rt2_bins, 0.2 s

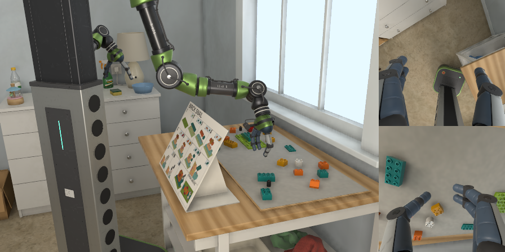R 248 -634 86, 7 8 -99, 65 75 11, 43, tips 0 -30 145, 12 29 147, -12 29 147. L 475 221 306, 19 10 -98, 19 -98 -6, 126, tips 0 75 145, 12 -74 147, -12 -74 147. Base. Camera -1103 -1009 634, 85 44 -30, 45 -89 -4

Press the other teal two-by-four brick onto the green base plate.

0 91 110 124 128 128 82 168 128 128 128 128 128 128 128 128 128 128 128 128 128 128 128 0 128 128 128 128 128 128 128 128 128 128 128 128
